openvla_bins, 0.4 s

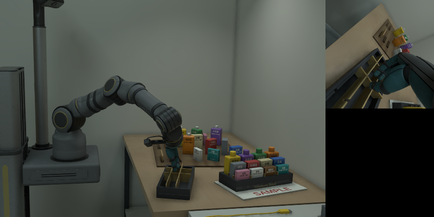R 41 197 1324, 16 97 19, 5 -20 98, 14, tips 13 26 105, 17 53 106, 4 53 105. Base. Camera 470, 2 -99 -16

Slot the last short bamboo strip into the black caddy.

142 105 167 128 171 141 46 128 128 128 128 128 128 128 128 128 128 128 128
